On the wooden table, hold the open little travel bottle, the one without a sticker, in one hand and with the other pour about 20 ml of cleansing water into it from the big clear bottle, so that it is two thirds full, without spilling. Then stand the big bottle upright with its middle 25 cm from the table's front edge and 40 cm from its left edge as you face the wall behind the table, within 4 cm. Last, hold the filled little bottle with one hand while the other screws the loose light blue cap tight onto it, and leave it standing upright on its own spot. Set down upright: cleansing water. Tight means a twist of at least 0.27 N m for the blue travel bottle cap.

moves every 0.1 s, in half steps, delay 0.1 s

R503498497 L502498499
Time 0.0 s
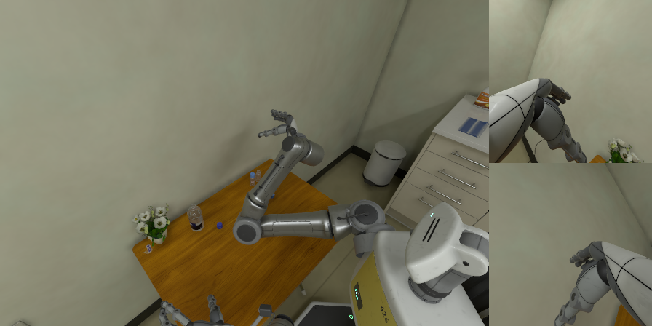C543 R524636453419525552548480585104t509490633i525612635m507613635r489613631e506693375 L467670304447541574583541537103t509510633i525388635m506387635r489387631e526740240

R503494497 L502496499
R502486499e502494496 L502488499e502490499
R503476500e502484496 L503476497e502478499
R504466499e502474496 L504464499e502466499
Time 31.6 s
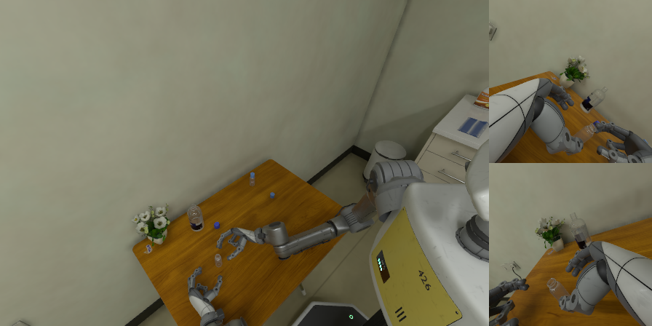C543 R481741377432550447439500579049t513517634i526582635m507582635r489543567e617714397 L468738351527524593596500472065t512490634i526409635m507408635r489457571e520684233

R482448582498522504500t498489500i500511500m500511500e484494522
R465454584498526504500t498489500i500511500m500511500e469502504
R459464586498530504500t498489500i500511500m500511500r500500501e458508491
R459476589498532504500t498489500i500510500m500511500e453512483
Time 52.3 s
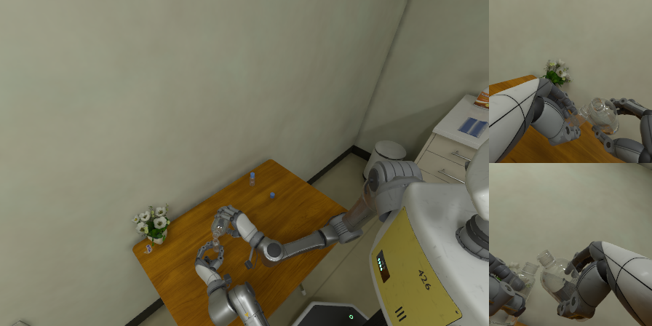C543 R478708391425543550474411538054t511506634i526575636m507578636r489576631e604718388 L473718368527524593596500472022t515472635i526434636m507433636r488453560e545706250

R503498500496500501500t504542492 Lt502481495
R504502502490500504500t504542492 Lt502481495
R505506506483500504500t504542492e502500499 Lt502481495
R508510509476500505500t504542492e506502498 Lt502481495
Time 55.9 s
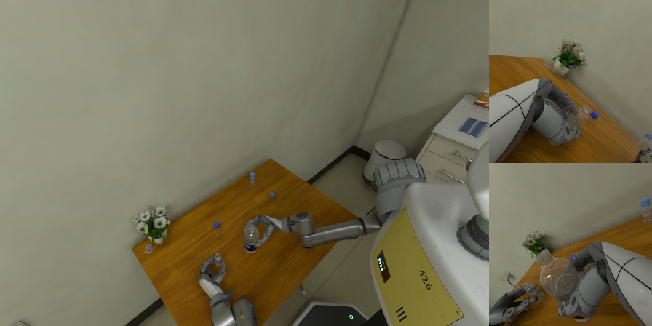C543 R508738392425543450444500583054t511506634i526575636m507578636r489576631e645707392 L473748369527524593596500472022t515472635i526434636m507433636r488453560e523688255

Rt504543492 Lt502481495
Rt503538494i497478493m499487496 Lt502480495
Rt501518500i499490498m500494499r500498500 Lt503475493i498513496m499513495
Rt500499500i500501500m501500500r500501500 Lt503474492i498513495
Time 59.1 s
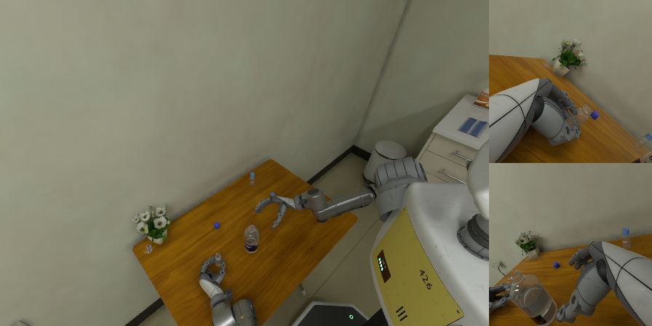C543 R525731412437560451436495577087t510500634i525602635m506603635r489603632e657683421 L473748369527524593596500472021t515471635i526434636m507434636r488453560e523688255

R519510558527484479500e470418582 Lt503474492
R519506558527484479500 Lt503474492
R517506556527484479500 Lt503474492
R516504558527484479500 Lt503474492
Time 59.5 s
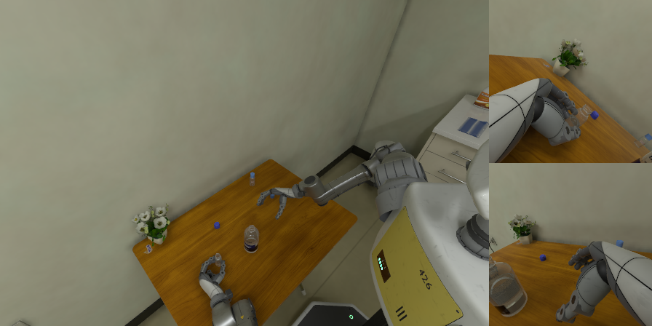C543 R529734425453578458426492567087t510500634i525602635m506603635r489603632e652665439 L473748369527524593596500472021t515472635i526434636m507434635r488453560e523688255

R514504559526484478500 Lt503474492
R514502559526484478500 Lt502474492
R513498558527484479500 Lt502474492
R513498558527484479500e438420538 Lt502474492
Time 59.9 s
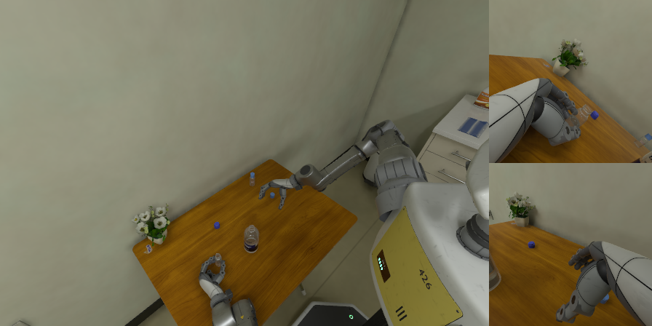C543 R533736438471591469418492556087t510500634i525602635m506603635r489603632e642647451 L473748369527524593596500472021t515472635i526434636m507434635r488453560e523688255

R512498556527484479500e434420534 Lt502474492m500513495
R509496556527484479500 Lt502474492
R510496555525486480500 Lt502474492
R511496549523486480500 Lt502474492
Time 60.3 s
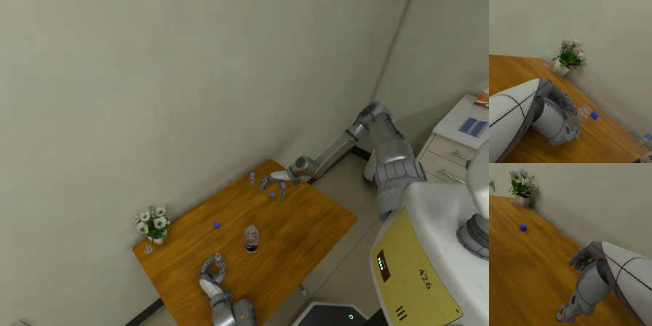C543 R536736451488598486411495545087t510500634i525602635m506603635r489603632e630631458 L473749369527524593596500472021t515472635i526434636m508434636r488453560e523688255

R509496540518488484500 Lt502474492
R507496529513492491500 Lt502474492
R506496513509496495500 Lt502474492
Lt502474492
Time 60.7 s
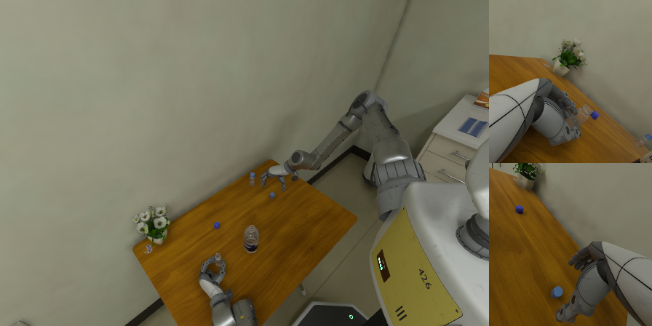C543 R538736461499600498407500537087t510500634i525602635m506603635r489603632e622622460 L473749369527524593596500472021t515472635i526434636m508434636r488453560e523688255

Lt503474492
Lt503474492
R502498499i500499500m500499500 Lt503474492
R502502499t501503500i500496500m500496500r500497500 Lt503474492
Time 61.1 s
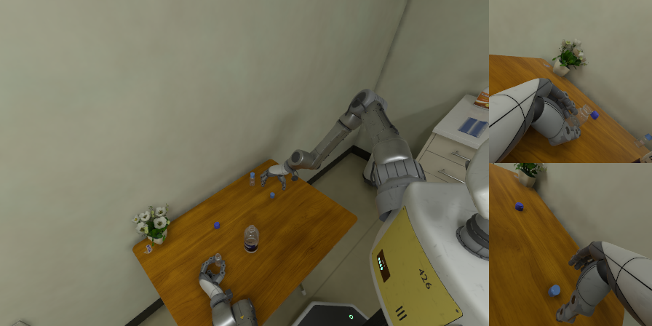C543 R538736462500600500407500536087t510500634i525602635m506603635r489603632e621621460 L473749369527524593596500472021t515472635i526434636m508434636r488453560e523688255

R502508499t501507500i500493500m500492500r500493500 Lt503474492
R502514499t502509500i500490500m500490500r500490500 Lt503474492
R502518499500500500500t502510500i500489500m500489500r500490500 Lt503474492
R502522499t502510500i500489500m500489500r500490500 Lt503474492
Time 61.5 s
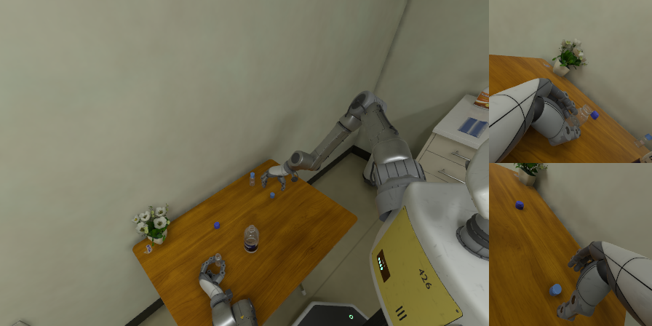C543 R538738462500600500407500536073t511506634i525595635m506595635r489596632e621624460 L473749369527524593596500472021t515472635i526434636m508434636r488453560e523688255

R503524497t502510500i500489500m500489500r500489500 Lt503474492
R502524499t502510500i500490500m500489500r500489500 Lt503474492
R503524497t502509500i500495500m500495500r500495500 Lt503474492
R500522497t500502500i500496500m500496500r500495500 Lt503474492
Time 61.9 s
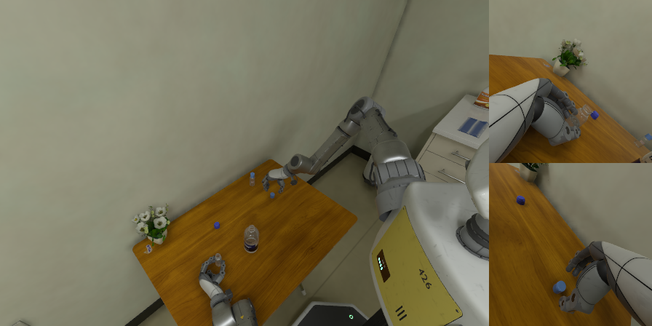C543 R539743462500600500407501536050t513517634i525583635m506583635r489584632e622630459 L473749369527525593596500472021t515472635i526434636m508434636r488453560e523688255

R503524497t500502500 Lt503474492
R502522499m500499500 Lt503474492
R502522499t500507499i499496499m500498499 Lt503474492
R502516499t500501500i500499500m500499500 Lt503474492
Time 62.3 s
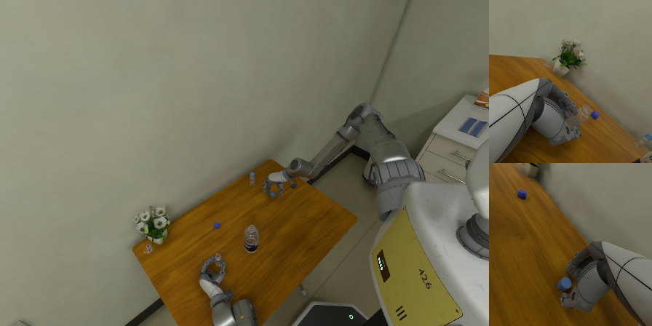C543 R539749461500600500407500536039t514522634i525577635m506577635r489578632e623636459 L473749369527525593596500472021t515472635i526434636m508434636r488453560e523688255

R503512497t500502500i500499500 Lt503474492
Rt500499500i500502500 Lt503474492
R502500499i500501500 Lt503474492
Lt503474492
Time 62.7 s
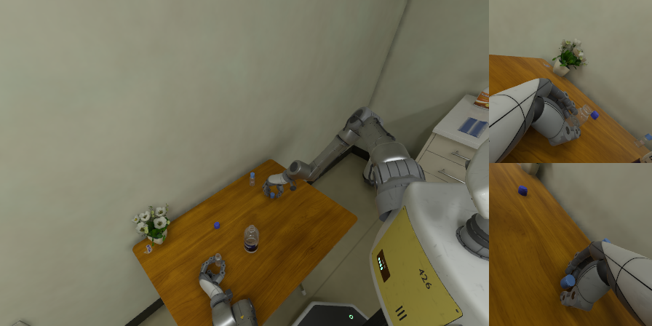C543 R539752461500600500407500536035t514525634i525576635m506576635r489578632e623639458 L473749369527524593596500472021t515472635i526434636m508434636r488453560e523688255

Lt503474492
Lt503474492
Lt503474492
Rm500499500r500498500 Lt503474492
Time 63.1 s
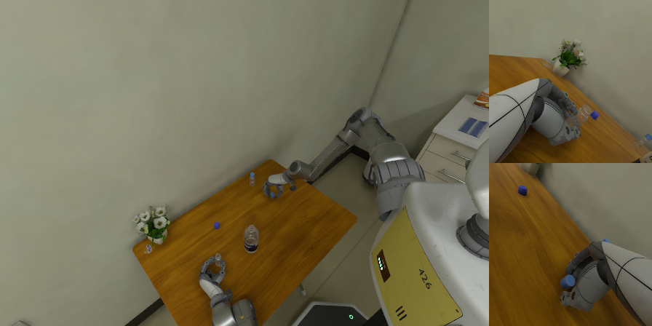C543 R539752462500600500407500536036t514525634i525577635m506576635r489578632e623639458 L473749369527524593596500472021t515472635i526434636m508434636r488453560e523688255

Rt500503500i500496500m500496500r500495500 Lt503474492
Rm500495500r500494500 Lt503474492m498514494
Rt500503501i500495500m500495500r500494500 Lt503474492
Rt500503501i500495500m500495500r500494500 Lt503474492
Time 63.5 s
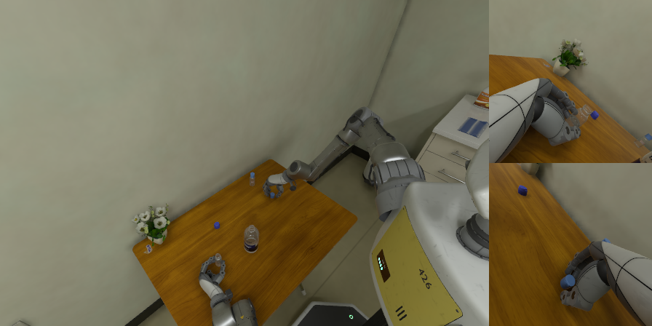C543 R539752462500600500407500536030t515527634i525574635m506573635r489573632e623639458 L473748369527524593596500472021t515472635i526434636m507434636r488453560e523688255

Rt501504500i500495500m500495500r500494500 Lt503474492
Rt501506500i500495500m500495500r500494500 Lt503474492
Rt501505500i500495500m500495500r500494500 Lt503474492
Rt500502500i500498500m500495500r500494500 Lt503474492
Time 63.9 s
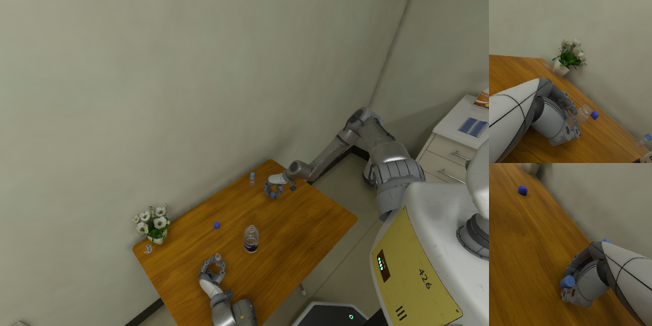C543 R539752462500600500407500536020t515531634i525568635m506567635r489566632e623639458 L473748369527524593596500472021t515472635i526434636m507434636r488453560e523688255

Rt500500499i500501500m500495500r500494500 Lt503474492
Rt501507498i499496499m500499499r500498499 Lt503474492
Rt502515496i499493498m500498498 Lt503474492
Rt502515496 Lt503474492
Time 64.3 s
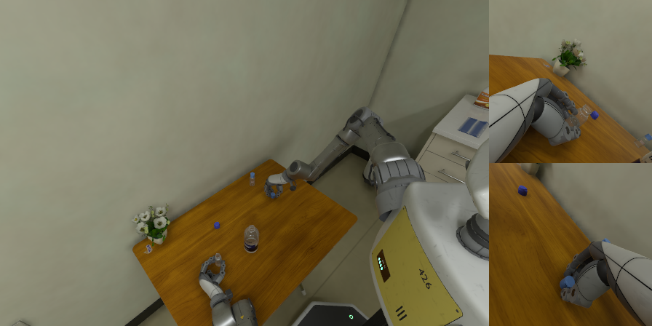C543 R539752462500600500407500536019t515531634i525567636m506563636r489559632e623639458 L473748369527524593596500472021t515472635i526434636m507434636r488453560e523688255

R502486499t501513497i499493498m500497498 Lt503474492
R500468497t501512497m500496498e490468506 Lt503474492
R496442493498498501500t501512497i499492497e487442509 Lt503474492
R491420489498492501500t501512496i499491497 Lt503474492
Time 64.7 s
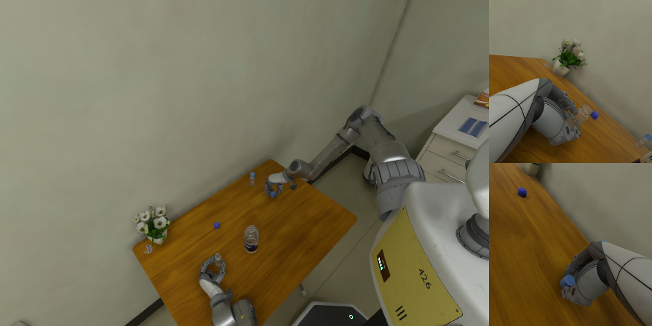C543 R539749461500600500407500536016t516534634i525567636m506565635r489560631e623636459 L473748369527524593596500472021t515472635i526434636m506434636r488453560e523688255

R479418473500482500500t501514496 Lt503474492
R465430456500470500500t501516495i498490497m500495498 Lt503474492
R455444446500464500500t501517495i498489497 Lt503474492
R453454443500462500500t501517495 Lt503474492
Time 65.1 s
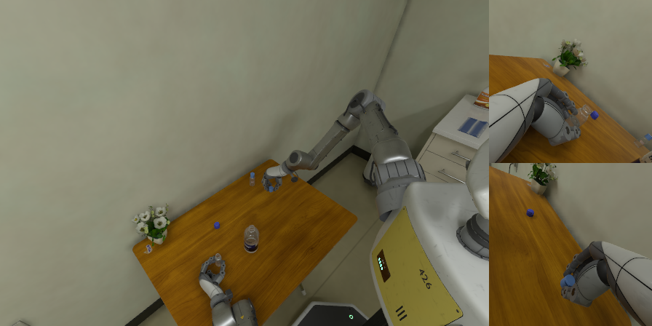C543 R534734456500600500403500524016t516534634i525567635m506565635r489560631e618621460 L473748369527524593596501472021t515472635i526434636m506434636r488453560e523688255

R453460443500462500500t501516495 Lt503474492
R453462443497462500500t501516495 Lt503474492
R453464443497462500500t501516495 Lt503474492
R453464443500464500500t501516495 Lt503474492
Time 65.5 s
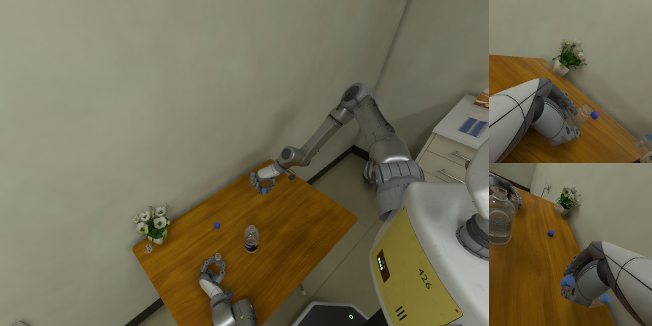C543 R524725444500600500400500496015t516534634i525567636m506565635r489560631e610615460 L473748369527524593596500472021t515472635i526434636m506434636r488453560e523688255

R458466449500468500500t501516495 Lt503474492
R466472455498472501500t501516495 Lt503474492
R470478460498474501500t501516495 Lt503474492
R471480461500476500500t501516495 Lt503474492
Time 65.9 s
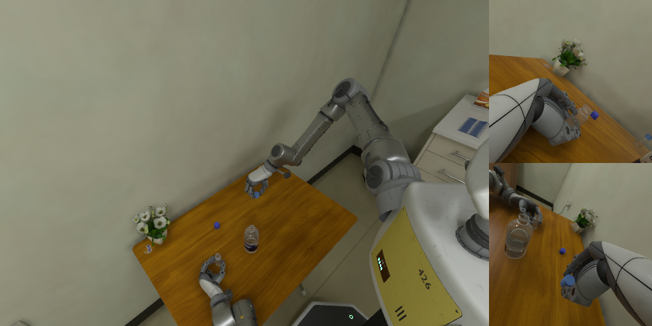C543 R515719434500600500404500472015t516534634i525567636m506565635r489560631e600611460 L473748369527524593596500472021t515472635i526434636m506434636r488453560e523688255

R470482463500476500500t501516495i498488496 Lt503474492
R470482460500476500500t501516495 Lt503474492
R468484454500472500500t501516495 Lt503474492
R463484445500466500500t501516495 Lt503474492
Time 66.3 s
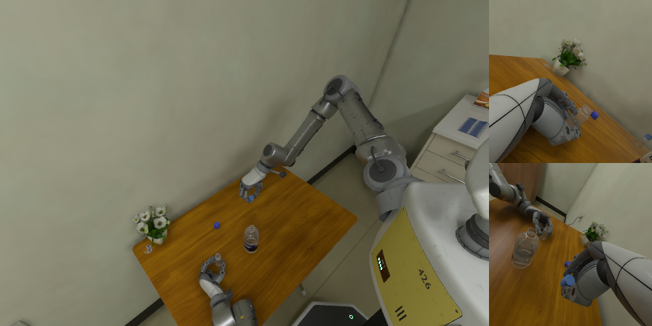C543 R509716427500600499410500457015t516534634i525567636m506565635r489560631e591607459 L473748369527524593596500472021t515472635i526434636m506434636r488453560e524688255

R460486442500464500500t501516495 Lt503474492
R460488439500464500500t501516495 Lt502474492
R462492438500462500500t501516495e430510484 Lt502474492
R462496438500462500500t501516496e426514479 Lt502474492
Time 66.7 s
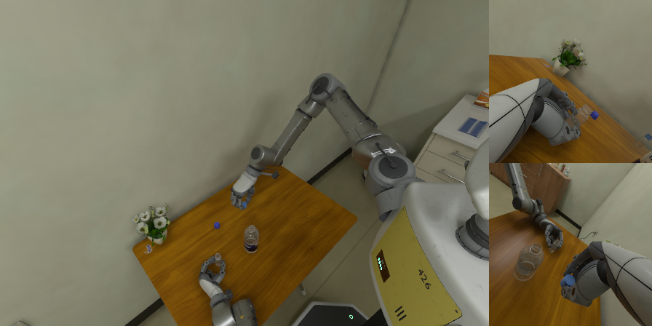C543 R500713414500600500425500434015t516534634i525567636m506565635r489560631e576604456 L473748369527524593596500472021t515472635i526434636m506434636r488453560e524688255

R463502437500464500500t500516496 Lt502474492
R462504435500464500500t500516495 Lt502474492
R463506434500462500500t501516495 Lt502474492
R463508434498462501500t500516495 Lt502474492
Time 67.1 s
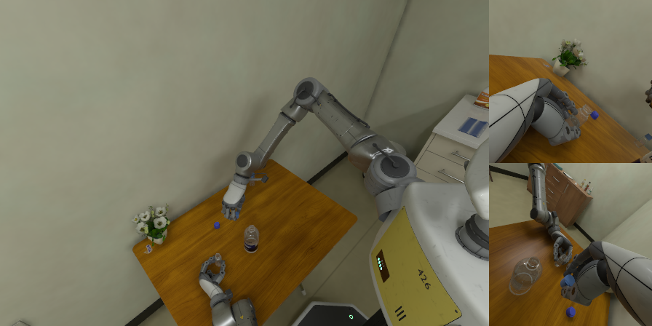C543 R492714402500600500443500418016t516534634i525567636m506565635r489560631e561607451 L473748369527524593596500472021t515472635i526434636m506434636r488453560e524688254

R465510435498464501500t500516495 Lt502474492
R468510435500464500500t500516495 Lt502474492
R466510434500464500500t500516495 Lt502474492
R465510432500462500500t500516495 Lt502474492
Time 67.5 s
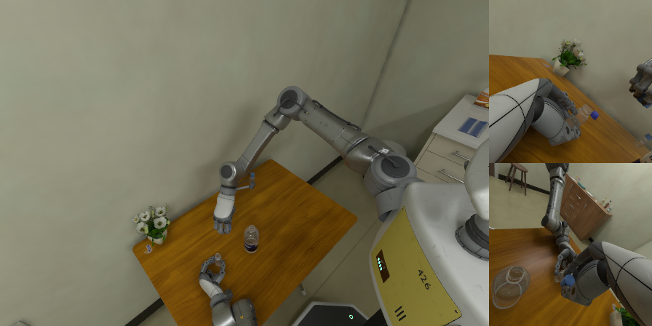C543 R483716387500600499472499404015t516534634i525567636m506565635r489560631e545611444 L473748369527524593596500472021t515472635i526434636m506434636r488453560e524688254

R467514438501464502500t500516495 Lt502474492
R470516444501468502500t500516495 Lt502474492
R477524456500476500500t500516495 Lt502474492
R485532468500484500500t500516495 Lt502474492
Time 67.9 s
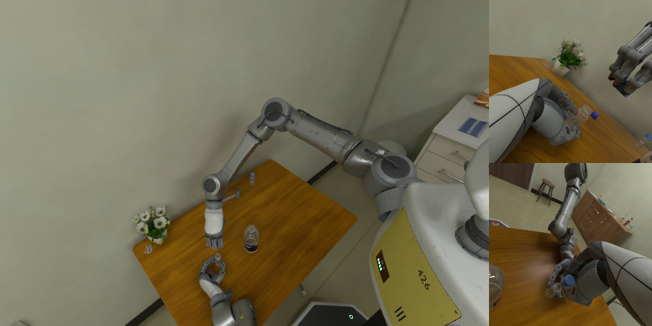C543 R476719374500600500498500400015t516534634i525567636m506565635r489560631e531616433 L473748369527524593596500472021t515472635i526434636m506434636r488453560e524688254

R493536482501492502500t500516495 Lt502474492
R499534493t500516495 Lt502474492
R503524497t500516495 Lt502474492
R502508499t500516495 Lt502474492
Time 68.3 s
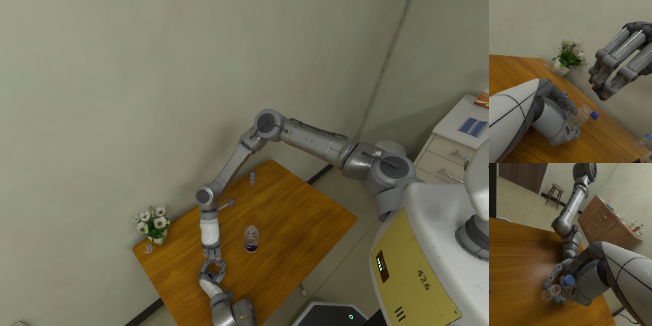C543 R474727370500600500506500400015t516534634i525567636m506565635r489560631e526622428 L473748369527524593596500472021t515472635i526434636m506434636r488453560e524688254

Rt500516495 Lt502474492
R502498499500500500500t500516495 Lt502474492
Rt500516495 Lt502474492
Rt500516495 Lt502474492
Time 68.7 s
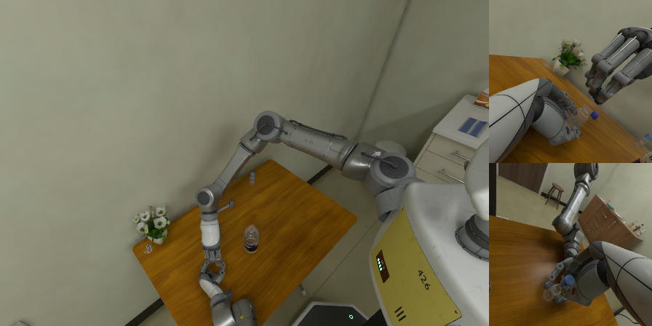C543 R474728370500600500506500400015t516534634i525567636m506565635r489560631e526624427 L473748369527524593596500472021t515472635i526434636m506434636r488453560e524688254

R502502499t500515495 Lt502474492
R502506499t500515495 Lt502474492
R502508499t500516495 Lt502474492
R502508499t500516496m500496499 Lt502474492
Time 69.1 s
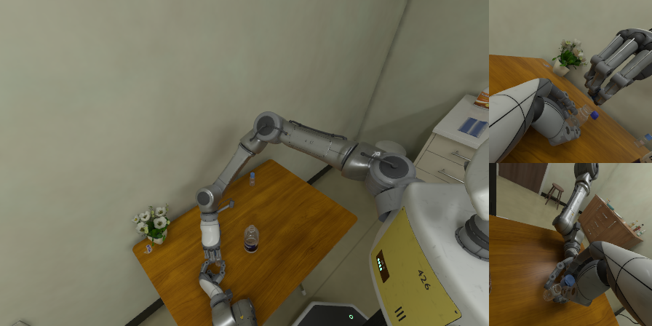C543 R474729370500600500506500400015t516534634i525567636m506565635r489560631e526624427 L473748369527524593596500472021t515472635i526434636m506434636r488453560e524688254

R500508497t500516496 Lt502474492
R500508497t500516495 Lt502474492
R500508497t500516495 Lt502474492
R502508499t500516495m500495498 Lt502474492
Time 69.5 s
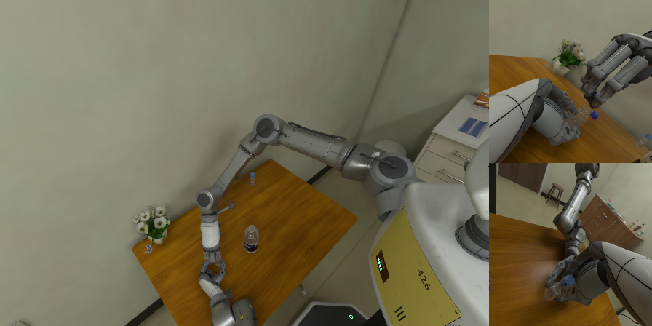C543 R474731370500600500506500400016t516534635i525567636m506565636r489560631e526626427 L473748369527524593596500472021t515472635i526434636m506434636r488453560e524688254

R502508499t500515495 Lt501474492
R502508499t500515495 Lt501474492
R502506499t500515495 Lt501474492
R502506499t500515495 Lt501474492
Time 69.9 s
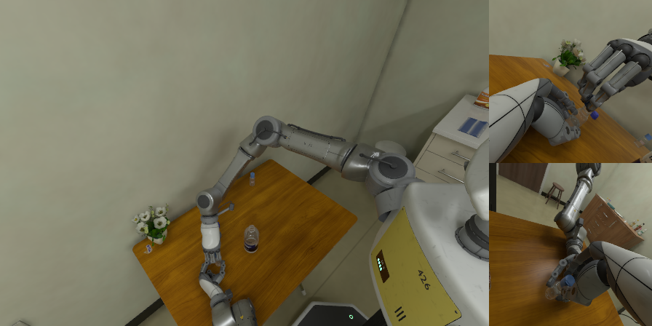C543 R473733370500600500506500400016t516534634i525567636m506565636r489560631e526628426 L473748369527524593596500472021t515472635i526434636m506434636r488453560e524688254

R502508499t500515495 Lt501474492
R502510499t499515495 Lt501474492
R502498499t499515496 L502498499t501474492
Rt499515496i498487495 Lt501474492
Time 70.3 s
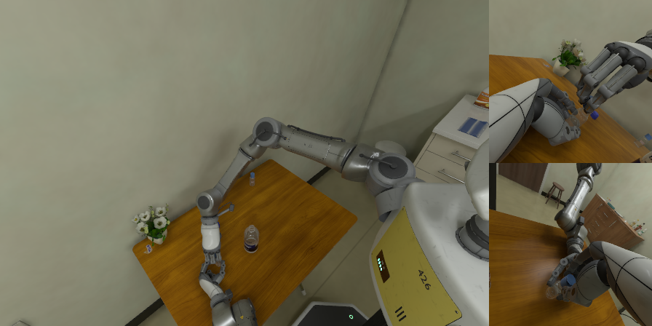C543 R473735370500600500506500400015t516534634i525567636m506565636r489560631e526629426 L473748369527524593596501472021t515472635i526434636m506434636r488453560e524688255

Rt499515496 Lt501474492
Rt499516495i498488496 L503498497t501474492m500513494
Rt500516495m500496498 Lt501474492
Rt499516495 Lt501474492
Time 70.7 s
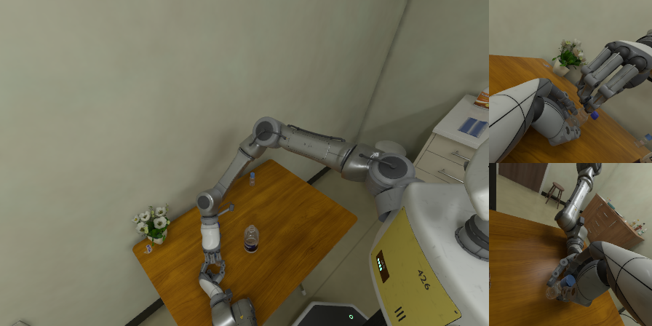C543 R473734370500600500506500400015t516534634i525566635m506564635r489560631e526628426 L473748369527525593596500472021t515472635i526434636m507434636r488453560e524688254

Rt499516495 Lt501474492
Rt499516496 Lt501474492
R502502499t499515496 Lt501474492
Rt499515496 Lt501474492
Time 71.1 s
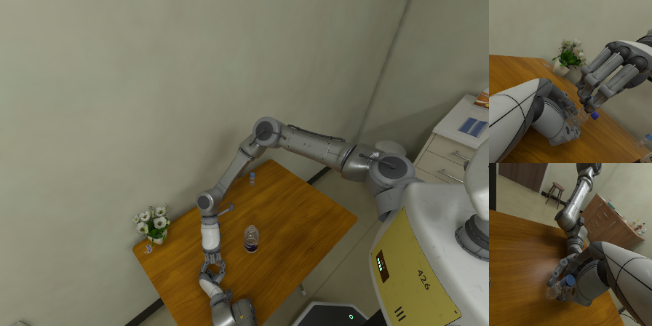C543 R473734370500600500506500400015t516534634i525566636m506564635r489560631e526628426 L473748369527525593596500472021t515472635i526434636m508434636r488453560e524688254

Rt499516495 Lt501474492
Rt499516495 Lt501474492
R503498497t499516495 Lt501474492
R502498499t499515495 Lt501474492
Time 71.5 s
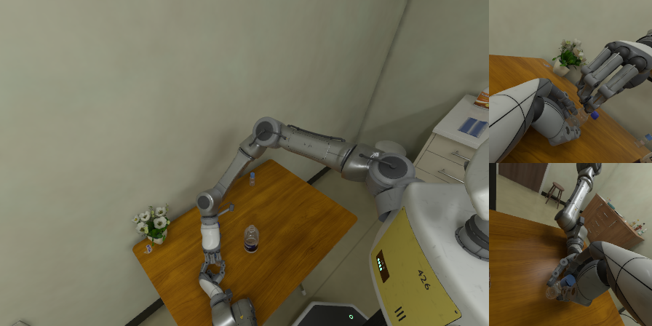C543 R473734370500600500506500400015t516534634i525566636m506564635r489560631e526628426 L473748369527525593596500472021t515472635i526434636m508434636r488453560e524688254

Rt499515495 Lt501474492
R499496498t499515496 Lt501474492
R500498500t499515496 Lt501474492
Rt499515496 Lt501474492
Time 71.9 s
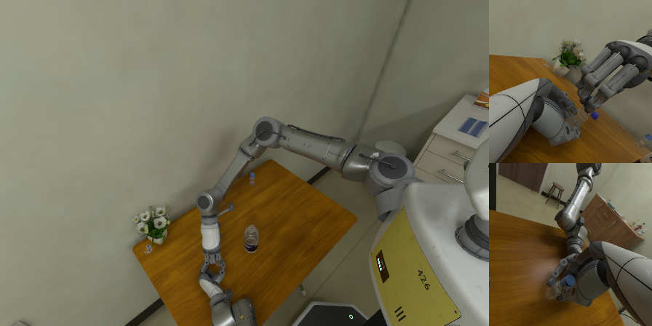C543 R473734370500600500506500400015t516534634i525566636m506564635r489560631e526628426 L473748369527525593596500472021t515472635i526434636m508434636r488453560e524688254

R502502499t499516496 Lt501474492
Rt499516496 Lt501474492
R503502497t499516495 Lt501474492
R504502499t499516495 Lt501474492
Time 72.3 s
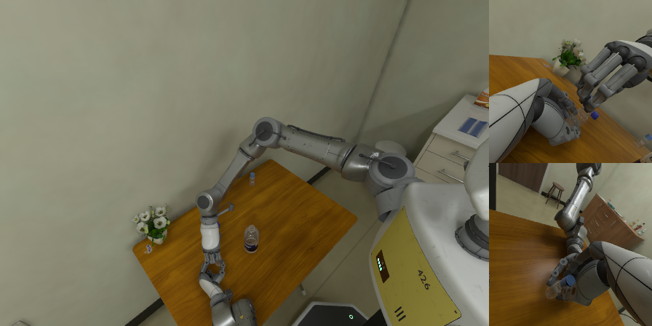C543 R473734370500600500506500400016t516534635i525566635m506564635r489560631e526629426 L473748369527525593596500472021t515472635i526434636m508434636r488453560e524688254

R504500502t499516495 Lt501474492i498512496
R506498500t499516495 Lt502474492
Rt499515495 Lt502474492
R503498497t499515495 Lt502474492
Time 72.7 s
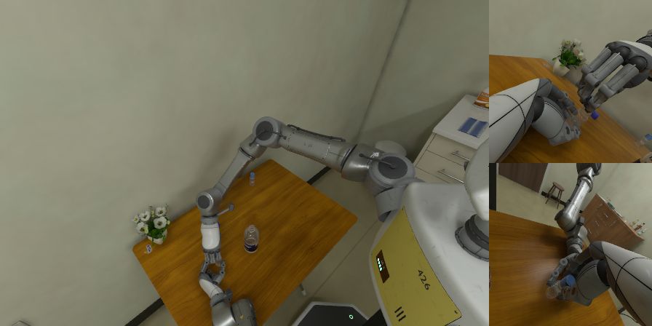C543 R473734370500600500506500400015t516534634i525566636m506564635r489560631e526628426 L473748369527525593596500472021t515472635i526434636m508434636r488453560e524689254

R505496496t499516495 Lt502474492
R503498495t499516496 Lt502474492
R500502497t499516496 Lt502474492
R500504497t499516496 Lt502474492
